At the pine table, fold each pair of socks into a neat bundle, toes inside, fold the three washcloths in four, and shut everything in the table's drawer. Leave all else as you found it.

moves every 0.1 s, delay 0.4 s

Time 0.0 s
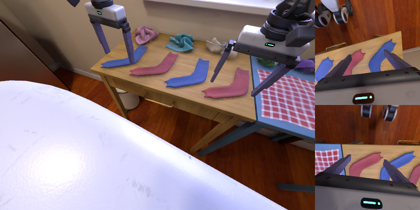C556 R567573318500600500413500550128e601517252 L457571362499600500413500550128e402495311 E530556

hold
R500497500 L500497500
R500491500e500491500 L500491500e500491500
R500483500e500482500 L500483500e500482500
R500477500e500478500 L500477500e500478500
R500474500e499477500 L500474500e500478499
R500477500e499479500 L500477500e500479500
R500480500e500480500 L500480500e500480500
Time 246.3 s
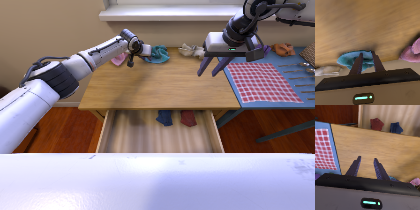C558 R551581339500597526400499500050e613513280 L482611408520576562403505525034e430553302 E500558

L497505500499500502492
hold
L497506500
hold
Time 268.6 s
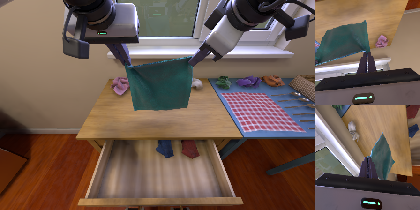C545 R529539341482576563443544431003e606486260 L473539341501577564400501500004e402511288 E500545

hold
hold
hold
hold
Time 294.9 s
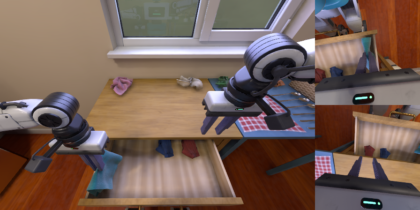C545 R546585301500600509400500501041e616510270 L446609280500599486400500501009e374540268 E500545

hold
hold
hold
hold
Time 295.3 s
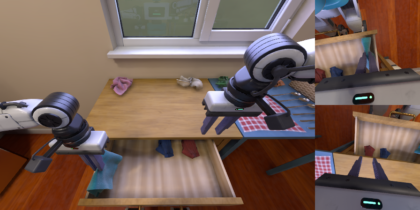C545 R546585301500600509400500501041e616510270 L446609280500599486400500501009e374540268 E500545

hold
hold
hold
hold
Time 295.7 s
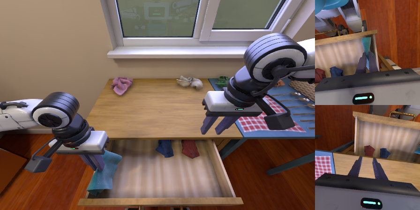C545 R546585301500600509400500501041e616510270 L446609280500599486400500501009e374540268 E500545

L499502502
L497505505
L497507506
L498508505501499500500
L499509504
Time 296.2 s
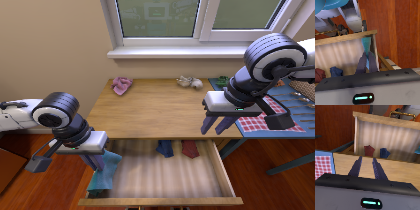C545 R546585301500600509400500501041e616510270 L446609280500599486400500501009e374540268 E500545

L500510503
L503512501
L505512500500500501500
L507510500500500502500
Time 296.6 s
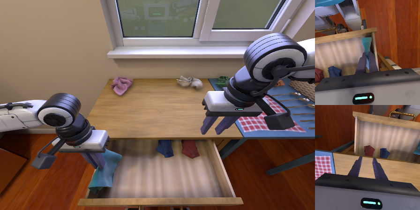C545 R546585301500600509400500501041e616510270 L445612282500599486400500500009e374541267 E500545

L508507500500500503500
L510505500500500504500
L513504500500500504500
L514504500500500505500
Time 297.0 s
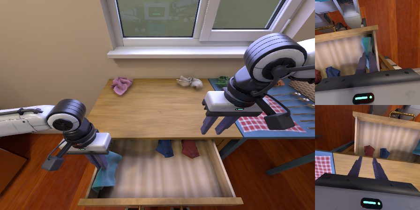C545 R546585301500600509400500501041e616510270 L446617282500599487400500500009e375543269 E500545

L514503500500500506500
L515503500500500505500
L514504500500500505500
L512505500500500505500
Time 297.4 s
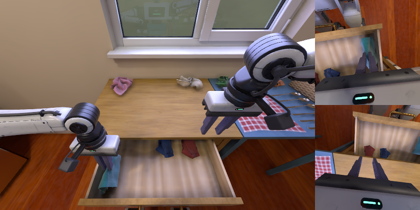C545 R546585301500600509400500501041e616510270 L451620282494599486400494500009e382545276 E500545

L511506500501500505500
L511507500501500504500
L511507500500500504500
L510508500500500504500
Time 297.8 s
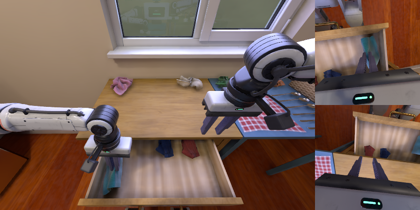C545 R546585301500600509400500501041e616510270 L457622282486598486401486500009e392547286 E500545

L510508500500500504500
L509508500500500504500
L508508500500500504500
L507507500500500503500
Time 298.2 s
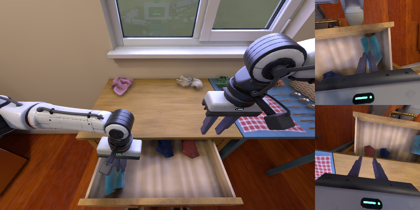C545 R546585301500600509400500501041e616510270 L462624283479597487402479500009e402550291 E500545

L506507500500500503500
L505506500500500503500
L505505500
L503503500500500501500
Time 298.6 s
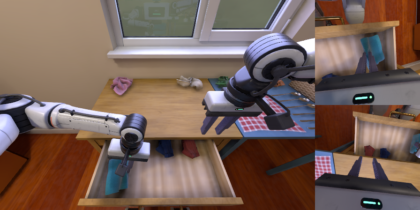C545 R546585301500600509400500501041e616510270 L466628282473595487404473500009e410552295 E500545

hold
hold
L501502500500500503500e508498503
L503504500500500505500
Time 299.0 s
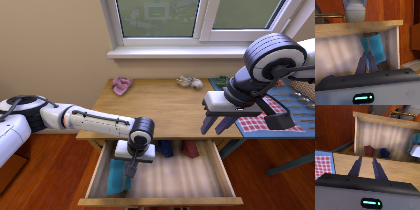C545 R546585301500600509400500501041e616510270 L469631282470594486405470500009e415554296 E500545

L505505501500500506500
L505506501500500506500
L506506500500501507500e523500505
L507507500500501508500e527499505
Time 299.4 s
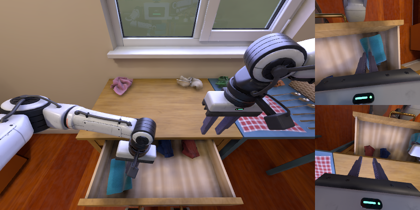C545 R546585301500600509400500501041e616510270 L469632282468594486405468500009e417554297 E500545

L507507501500500508500e529498504
L508507501500500508500e529499502
L508506500501500508500e532498501
L508506500501500509500e534497500
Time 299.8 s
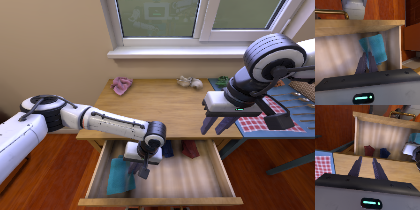C545 R546585301500600509400500501041e616510270 L471634282459590486409459500009e427555299 E500545

L507506501500500510500e533500498
L507506501500500510500
L507505501500500509500
L506504501500500508500
